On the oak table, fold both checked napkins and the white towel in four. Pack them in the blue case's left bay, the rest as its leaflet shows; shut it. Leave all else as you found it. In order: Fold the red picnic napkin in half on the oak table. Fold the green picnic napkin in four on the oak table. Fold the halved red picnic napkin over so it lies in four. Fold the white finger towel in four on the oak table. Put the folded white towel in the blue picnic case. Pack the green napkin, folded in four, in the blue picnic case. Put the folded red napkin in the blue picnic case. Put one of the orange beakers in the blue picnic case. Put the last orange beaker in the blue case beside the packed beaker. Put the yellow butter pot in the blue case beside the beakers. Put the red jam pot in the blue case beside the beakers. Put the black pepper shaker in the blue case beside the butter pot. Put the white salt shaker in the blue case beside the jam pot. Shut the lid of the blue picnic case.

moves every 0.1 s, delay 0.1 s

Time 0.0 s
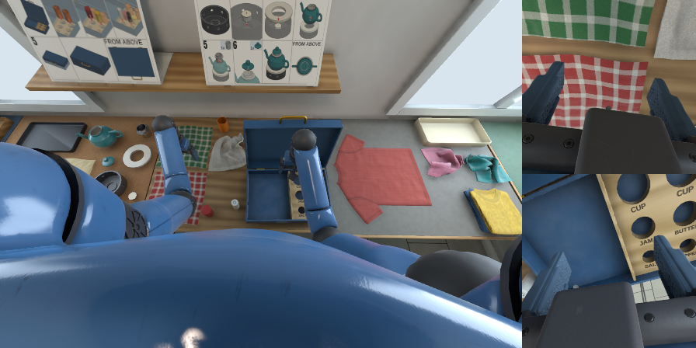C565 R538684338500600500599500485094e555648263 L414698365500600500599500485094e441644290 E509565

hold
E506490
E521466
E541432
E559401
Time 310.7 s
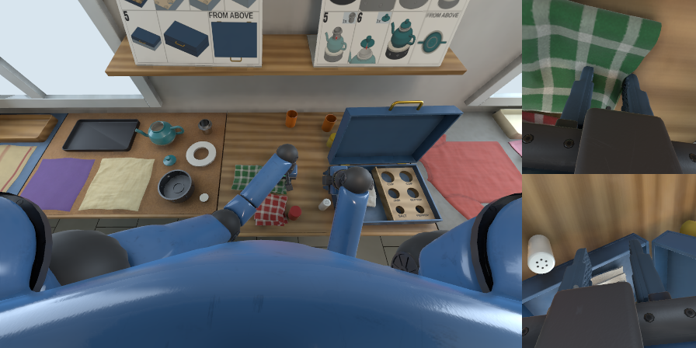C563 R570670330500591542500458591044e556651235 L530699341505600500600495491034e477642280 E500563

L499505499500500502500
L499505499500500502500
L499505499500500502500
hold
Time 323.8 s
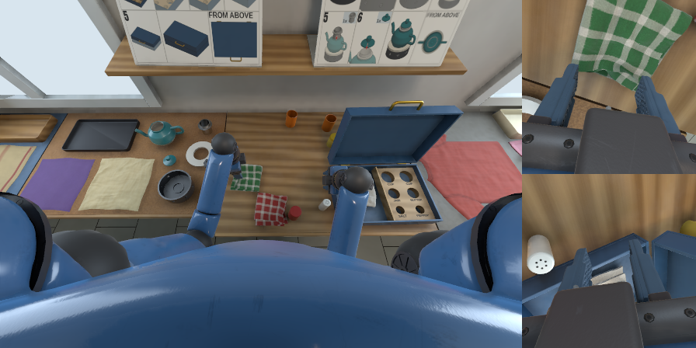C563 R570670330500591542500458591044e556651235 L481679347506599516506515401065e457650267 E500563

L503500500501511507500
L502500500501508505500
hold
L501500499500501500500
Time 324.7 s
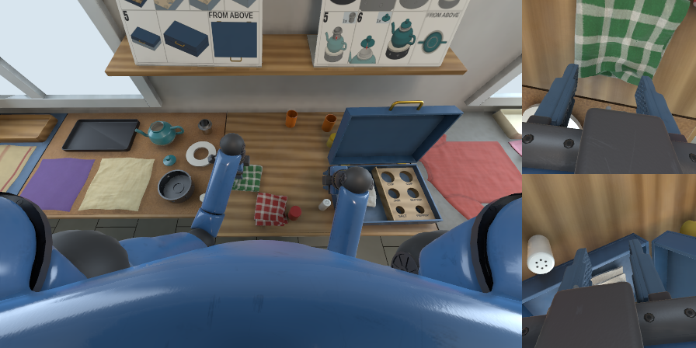C563 R570670330500591542500458591044e556651234 L483681347500599514492514401065e458650268 E500563

L506513498495499500497
L505514498494499500500
L504514499494500500500
L502515499496500500500
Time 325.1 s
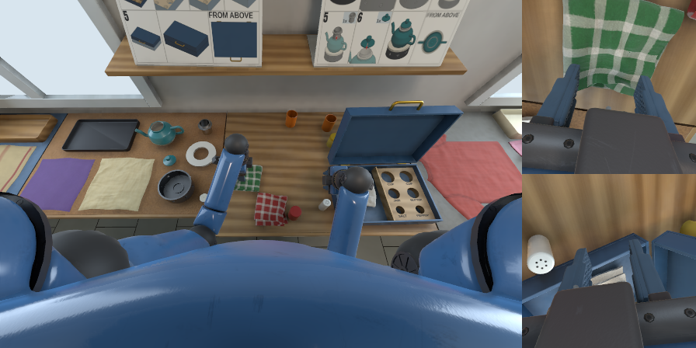C563 R570670330500591542500458591044e556651234 L485686346500600506493506400062e459649270 E500563

L500516500497500500500
L499516500497500500500
L498514500497500500500
L496511500498500500500
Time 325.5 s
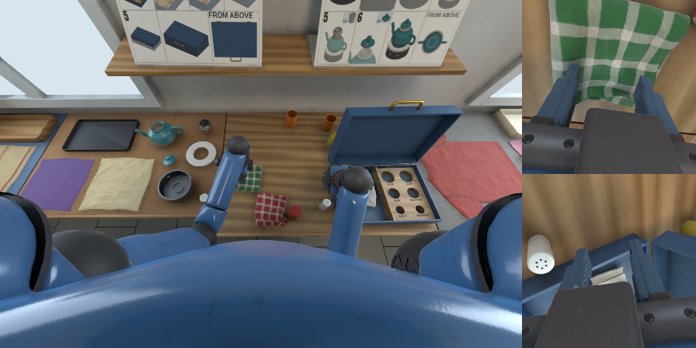C563 R570670330500591542500458591044e556651234 L485694346500600501493501400062e459649271 E500563

L494507500498500500500
L489505501
L485503502
L484504501
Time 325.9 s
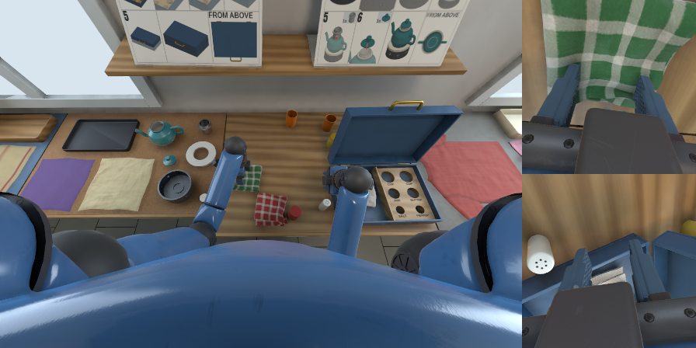C563 R570670330500591542500458591044e556651234 L479696347500600500493500400062e458649271 E500563

L487506501
L491507501
L495507501
L498504500
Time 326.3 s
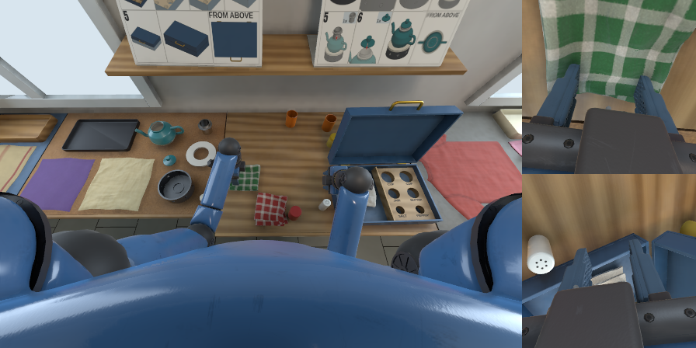C563 R570670330500591542500458591044e556651234 L476699347500600500493500400062e457649271 E500563

hold
hold
hold
L499495500501500500500
L499489500
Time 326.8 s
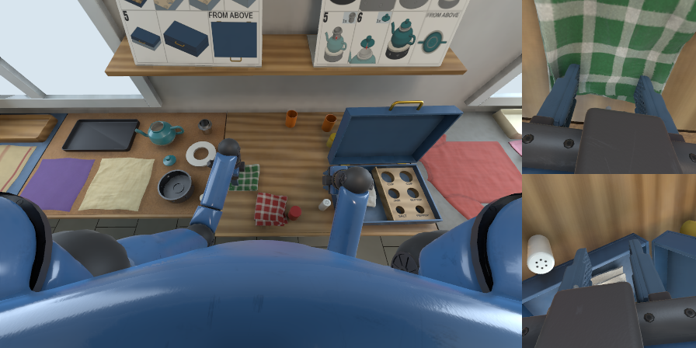C563 R570670330500591542500458591044e556651234 L476699347500600500493500400062e457649270 E500563

L499483500502500500500
L499478500503500500500
L497476499504500500500
L495477500506500500500
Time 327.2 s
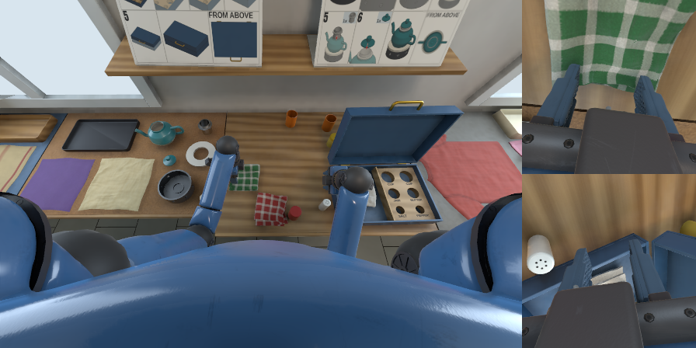C563 R570670330500591542500458591044e556651234 L475691347500600504493504400062e456649269 E500563

L493478501507500500500
L492478501508500500500
L492482501506500500500
L493488501504500500500
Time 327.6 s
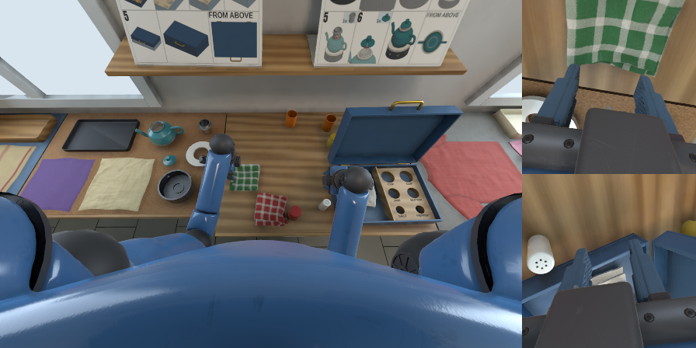C563 R570670330500591542500458591044e556651235 L472680347500599515493515401062e455650266 E500563

L496494501502500500500
hold
L500500500
hold
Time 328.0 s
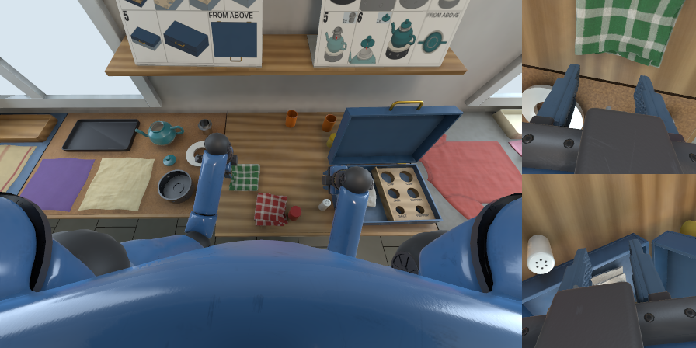C563 R570670330500591542500458591044e556651234 L471679348500599517493517402062e455650265 E500563

R499500500
R493500502499500500500 L497499500
R486500505 L494499500501500500500
R478500508498500500500 L490498500
R472501510497500500500 L487498500501499499500
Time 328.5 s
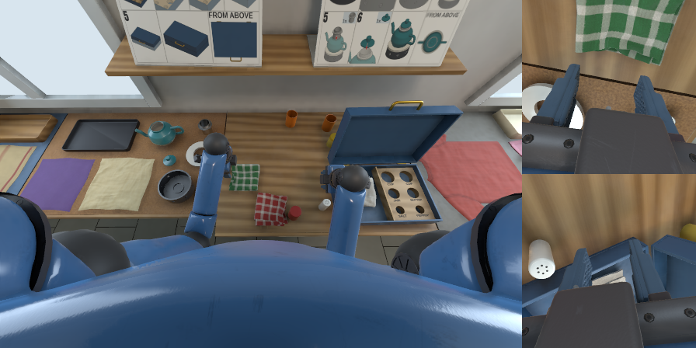C563 R564670332500591540500460591044e558652237 L468678348500598518493518402062e454651264 E500563

R470501511497500500500 L487497500
R470501511497500500500 L487497500501499500503
R470502510497500500500 L487498500
R469503510497500500500 L488498500501499500500
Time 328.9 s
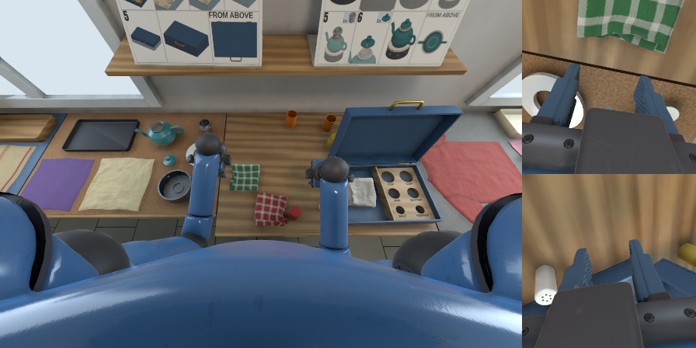C563 R551671337501593536500464593044e559652245 L463678348500598519495519402062e453651263 E500563

R470503511497500501500 L489498500501499500500
R470503511497500501500 L489498500501499500504
R471503510497500500500 L489498500501499500500
R471504510497500500500 L490498500501499500500
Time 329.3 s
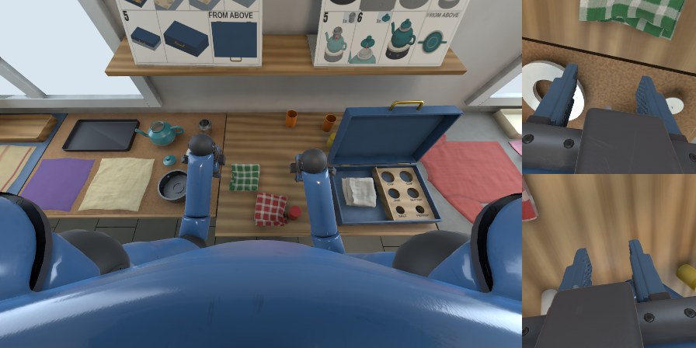C563 R539672341501595532500468595044e557652254 L458677348500598521496521402066e452651262 E500563

R470504510497500501500 L490498500501499500500
R471504510497500501503 L490498500501499500500
R471504510497500500500 L491499500501499500500
R471504511497500500500 L492499500
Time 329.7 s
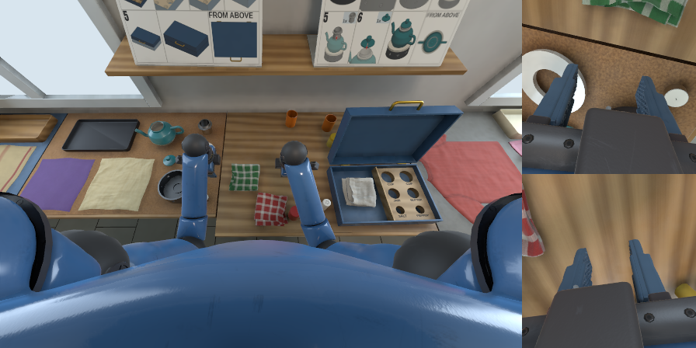C563 R524675346501596527501473596044e552651263 L453676348500597522498522403066e451651262 E500563

R471505511496499500500 L492499500
R472506510495499501500 L492498500501499500503
R472507510495500501500 L493498500
R472508510495500500500 L493499499
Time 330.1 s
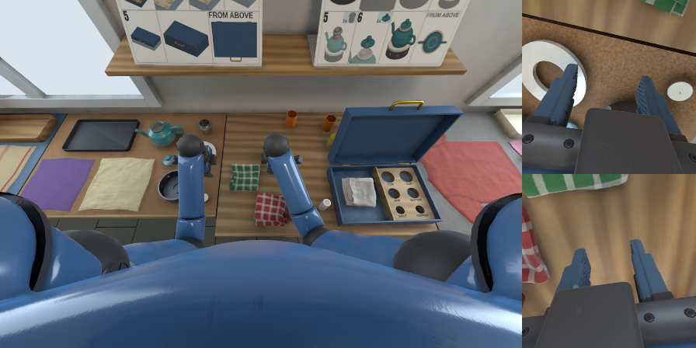C563 R513677350500598521500479598047e546648272 L450676348500597523499523403066e451651261 E500563

R471510509495500500500 L493499500
R472511509495500501500 L494499500
R472512510495500501500 L494499500501499500500
R472512510495500500500 L494500500
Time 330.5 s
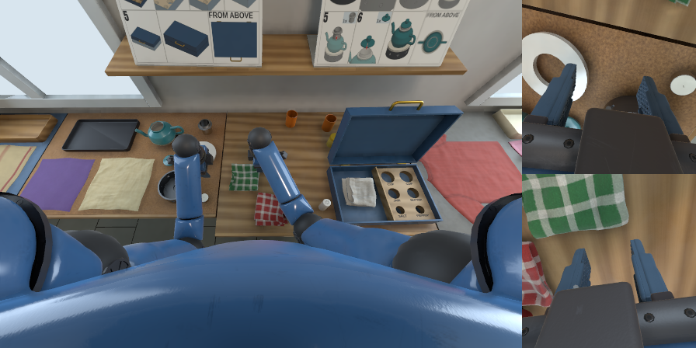C563 R501682354500599513500487599047e539643281 L448675348500597523499523403069e450651261 E500563

R472513510495500500500 L495500500
R474513509495500501500 L495499500
R479511507496500501500 L496499500
R485508505497500500500 L497500500
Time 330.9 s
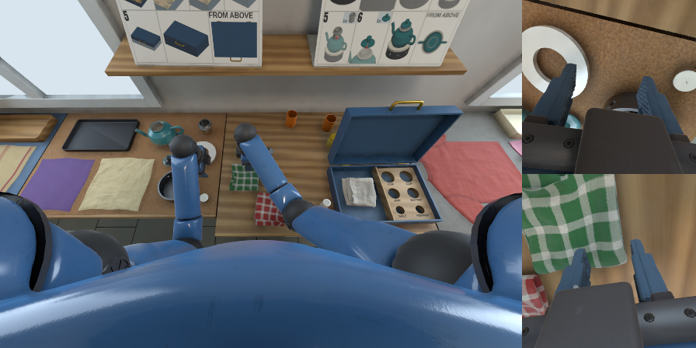C563 R488688359500600505501495600047e532637289 L445675348500597524499524403069e450651261 E500563

R492504502 L499500499
R498500501
hold
hold
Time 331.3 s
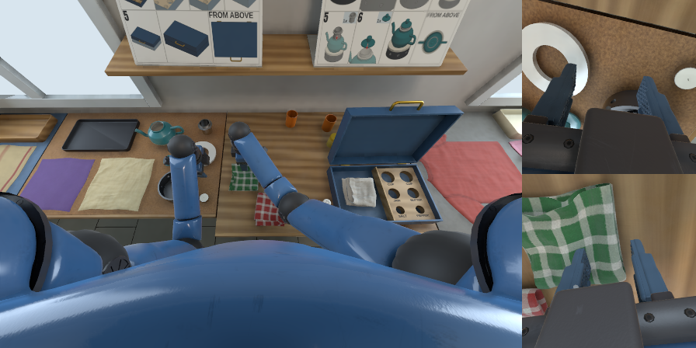C563 R486689360501600503500497600047e530636291 L445675348500597524499524403069e450651261 E500563

R501504499499500500500
R501510499498500500500
R501515500497500501500
R501518500496500501500
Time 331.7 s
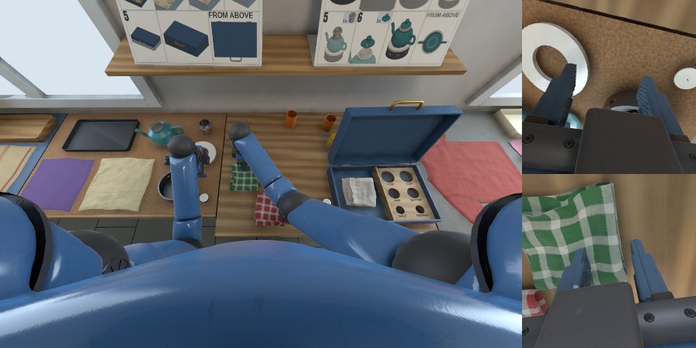C563 R486692359500600501500499600047e530635292 L445675348500597524499524403069e450651261 E500563

R501516500496500500500
R501512499
R501506499
R500501500500500501500
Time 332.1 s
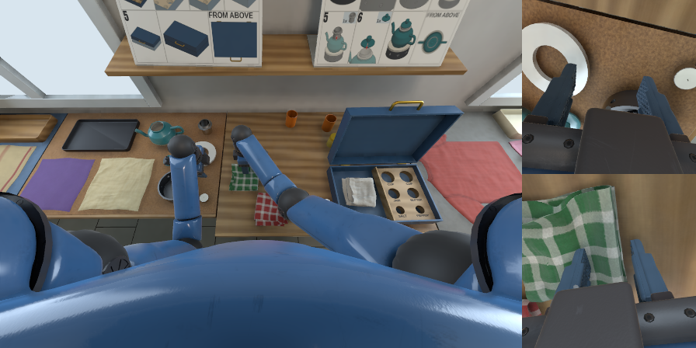C563 R487699359500600497501503600047e529634293 L445675348500597524499524403069e450651261 E500563

R500499500 L500499500
hold
hold
R500502500
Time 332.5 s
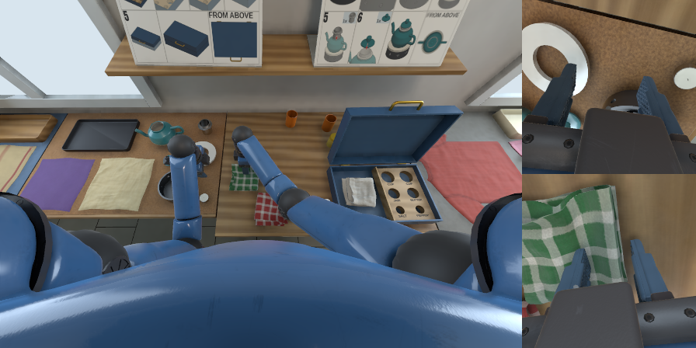C563 R487699359499600497501503600047e530634294 L445675348500597524499524403069e450651261 E500563

R500504500
R500503500
R500503499
R500504499
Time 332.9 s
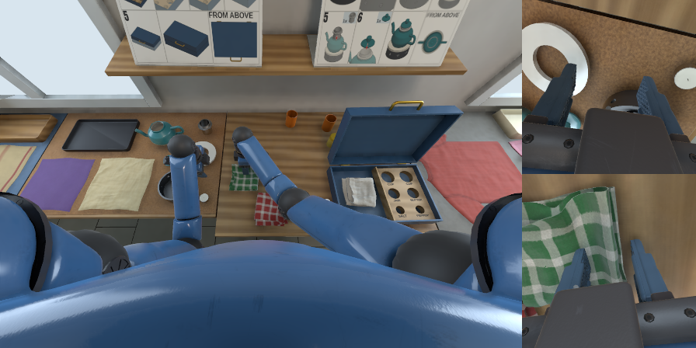C563 R487700359499600497501503600047e530634294 L445675348500597524499524403069e450651261 E500563

hold
R500505499
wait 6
R500505499500500500500
R500505499499500500500
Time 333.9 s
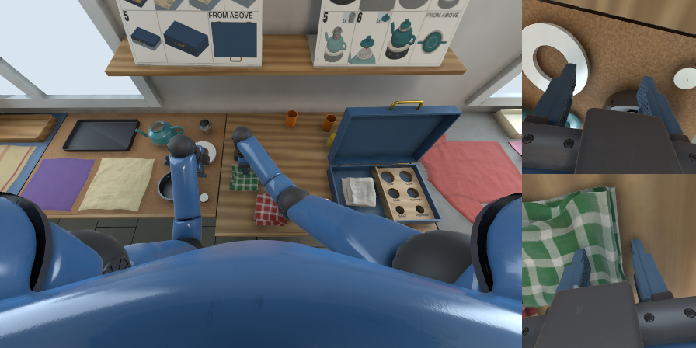C563 R487700360500600496500504600047e529634295 L445675348500597524499524403069e450651261 E500563

hold
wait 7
R500506499499500500495
R500505498
R500505497499500500491
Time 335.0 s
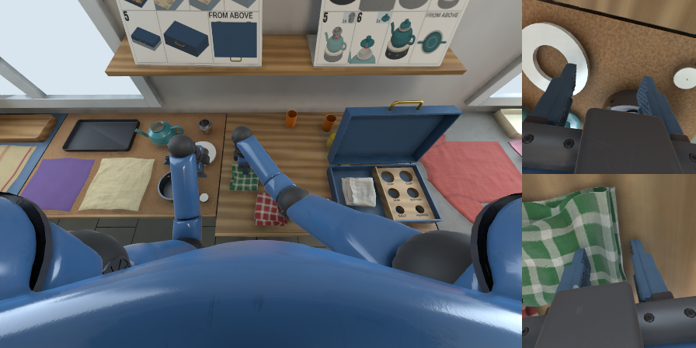C563 R487700360500600496500504600047e529633295 L445675348500597524499524403069e450651262 E500563

R500505496 L500501501500500499500
R500505495499500500494
R500505495
R500505496499500500496
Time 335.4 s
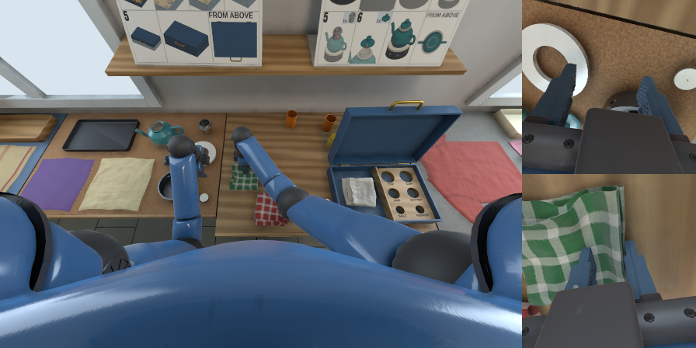C563 R487700359500600495500505600033e529634294 L445675348501597524500524403069e450651261 E500563

R501505496
R501505496499500500495
R501506495
R500506496499500500496
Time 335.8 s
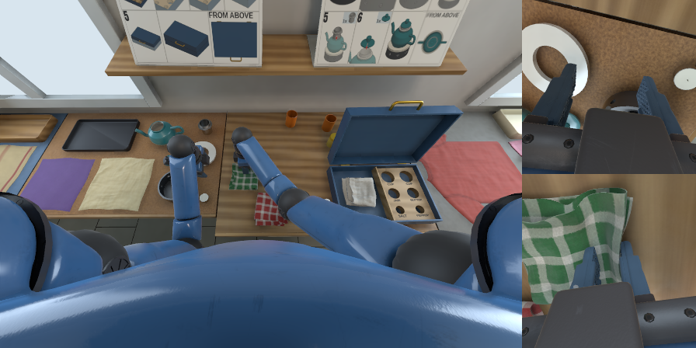C563 R487700358500600494500506600025e530634294 L445675348501597524500524403069e450651261 E500563

R501506495498500500500
R501506496498500500495
R501506495
R501506494498500500493
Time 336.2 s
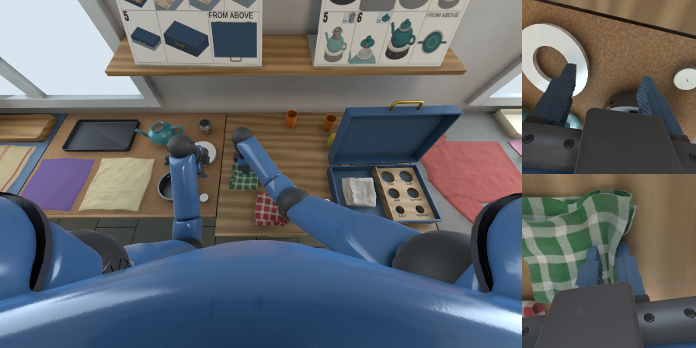C563 R487700357499600493500507600019e530634294 L445675348501597524500524403069e450651261 E500563

R501506493497500500500
R501505494497500500493
R501505494497500499493
R501506495497500499495
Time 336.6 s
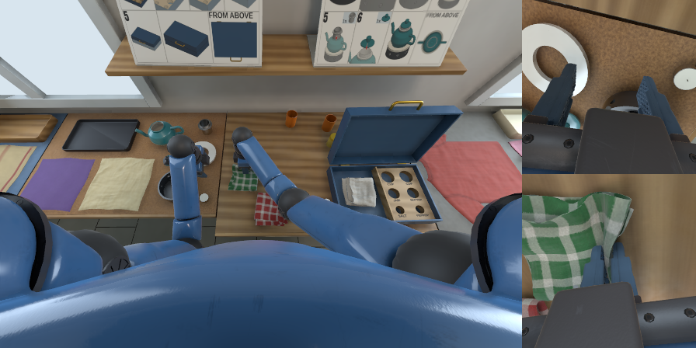C563 R487699356500600490500510600010e529634294 L445675348501597524500524403069e450651261 E500563

R501506496498500500495
hold
hold
R501504497500500499500
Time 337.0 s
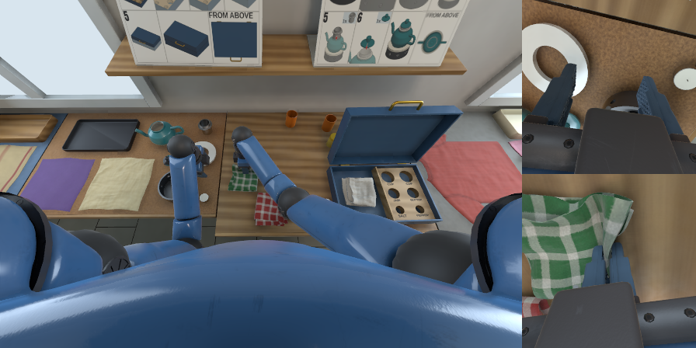C563 R486699355499599489500511599008e529634294 L445675348501597524500524403069e450651261 E500563

R502501496501500499500
R502497496502500500500
R501493497503500500500 L500499500
R500490498504499499500
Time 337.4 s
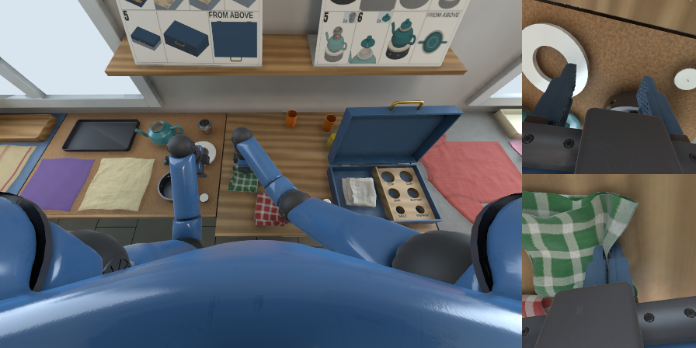C563 R487697354500600492500508600006e530636291 L445675348501597524500524403069e450651261 E500563

R500488499504499499500
R500488498505500500500
R500488498506500500500
R500489498506500500500
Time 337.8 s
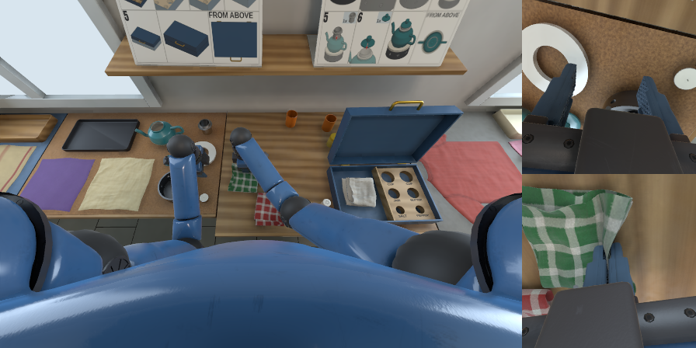C563 R487692353500600501499499600006e532638287 L445675348501597524500524403069e450651261 E500563

R500489498506500500500
R500488497507500500500
R500488497507500500500
R500491498505500500500
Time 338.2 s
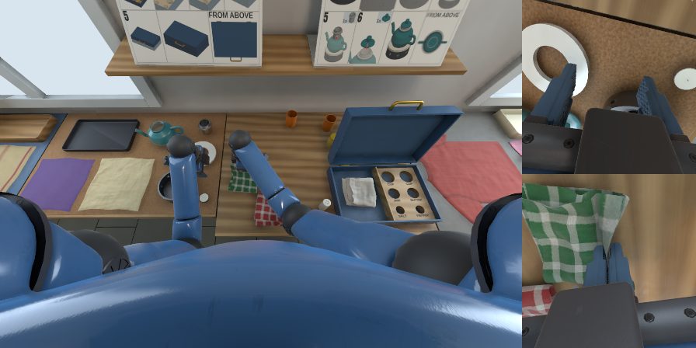C563 R487687352500599511500489599006e533641282 L445675348501597524500524403069e450651261 E500563

R500494498503500500500
R500497499
hold
hold
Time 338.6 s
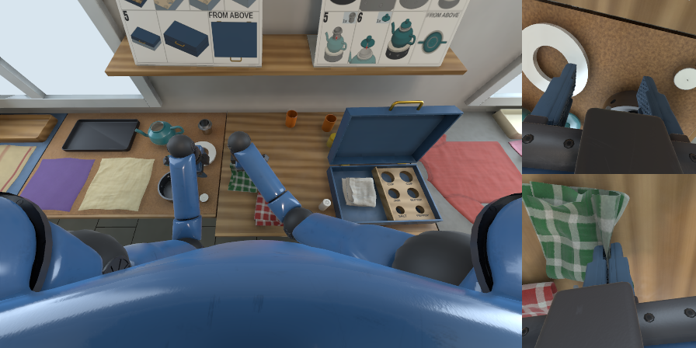C563 R487685352500599513500487599006e534642281 L445675348501597524500524403069e450651261 E500563

hold
hold
R500496498502500500500
R500492497503500500500
R500488496504500500500
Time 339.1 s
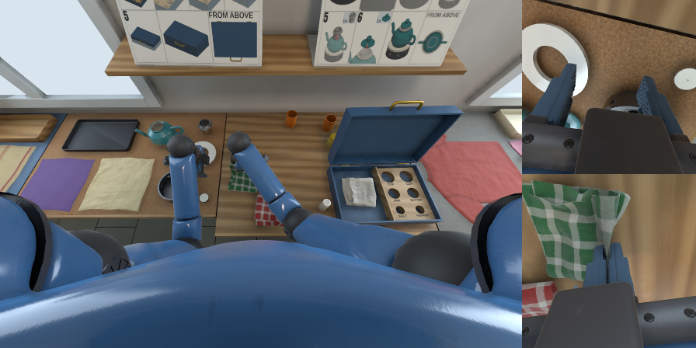C563 R487683351500599516500484599006e534643280 L445675348501597524500524403069e450651261 E500563

R500485495506500500500
R501484494506500500500
R501484494506500500500
R500484495506501500500
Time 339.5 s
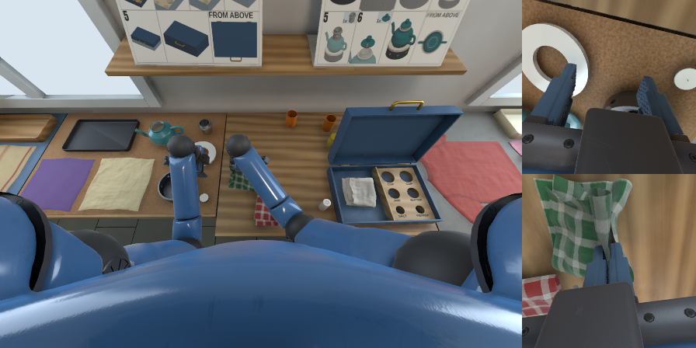C563 R487677349500597524500476597006e535644276 L445675348501597524500524403069e450651261 E500563

R500485494506500500500
R501486494506500500500
R501486495506500500500
R502487495505500500500
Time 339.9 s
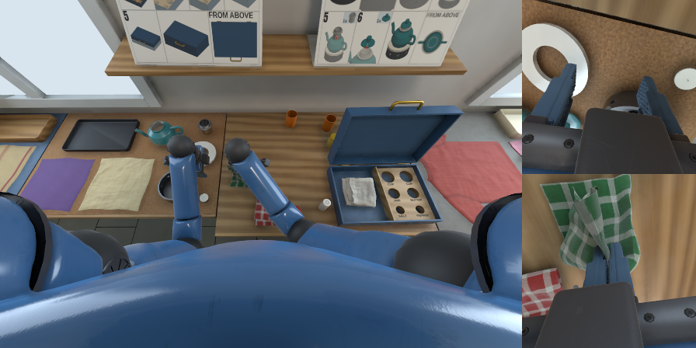C563 R487670346500594534500466594006e536646272 L445675348501597524500524403069e450651261 E500563

R503487495504500500500
R506487495504500500500
R508488494504500500500
R510489494504500500500
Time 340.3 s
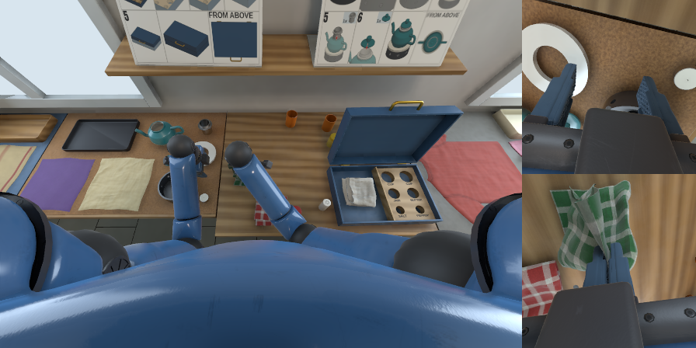C563 R490665344500592539500461592006e538647269 L445675348501597524500524403069e450651261 E500563

R511488495504500500500
R513489495503500500500
R513490495503500500500
R511492496503500499500
